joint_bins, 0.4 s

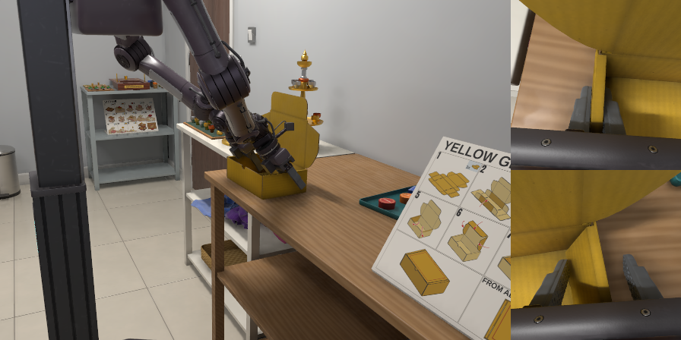R joints 26 8 -74 62 21 -59 55, 526 -32 36, 58 -18 -79, -7 -98 17, 60. L joints 19 36 -64 78 2 -40 70, 519 195 27, 59 2 -81, 4 -100 0, 9. Torso joints 925. Base. Camera -160 -1137 456, 43 86 -28, 90 -44 2

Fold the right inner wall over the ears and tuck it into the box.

128 128 129 128 128 128 128 38 128 128 128 128 128 128 128 1 128 128 128 128
